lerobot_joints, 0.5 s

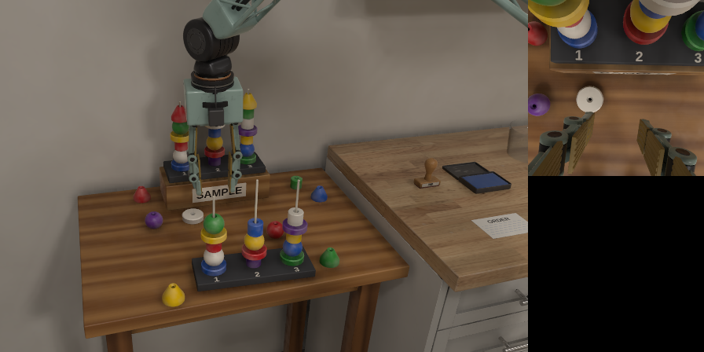R joints -30 58 75 -3 46 40, 859 470 115, 3 -3 -100, -12 -99 3, 64. Torso joints 253. Base. Camera -197 729 720, 83 -30 -47, -31 -95 5
{"j1.pos": -30.4, "j2.pos": 58.4, "j3.pos": 74.8, "j4.pos": -3.2, "j5.pos": 46.3, "j6.pos": 39.5, "grip.pos": 36, "t1.pos": 252.6, "forward.pos": 0.0, "left.pos": 0.0, "turn_left.pos": 0.0}

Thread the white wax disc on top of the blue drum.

{"j1.pos": -31.1, "j2.pos": 66.9, "j3.pos": 63.2, "j4.pos": -0.2, "j5.pos": 50.0, "j6.pos": 35.4, "grip.pos": 36, "t1.pos": 252.6, "forward.pos": 0.0, "left.pos": 0.0, "turn_left.pos": 0.0}
